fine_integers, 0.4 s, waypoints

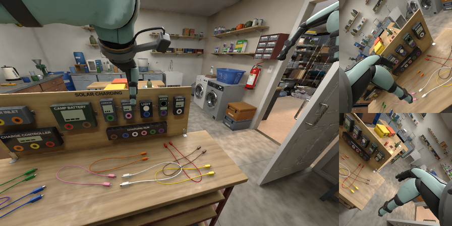R 371 -426 537, 0 0 -100, 100 0 0, 81, tips 13 -10 103, 18 89 104, 3 90 105. L 469 -12 426, 0 1 -100, -100 0 0, 81, tips 13 10 103, 18 -89 104, 3 -90 105. Base. Head -15 20. Camera 154 -31 534, 85 -23 -46, -25 -97 3
37051,-42586,53686,-22151,-22197,-10,8060,1260,-1034,10330,1784,8898,10428,338,8962,10528,46868,-1205,42590,-22196,22192,105,8060,1269,1030,10332,1783,-8902,10427,343,-8951,10525,0,0,0,-2541,3549

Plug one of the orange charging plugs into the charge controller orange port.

36961,-42184,53847,-22173,-22214,9,8060,1258,-1031,10331,1785,8896,10429,337,8961,10529,46787,-832,42631,-22205,22203,65,8060,1269,1030,10332,1783,-8902,10426,343,-8951,10525,102,-1346,-37,-2539,3549
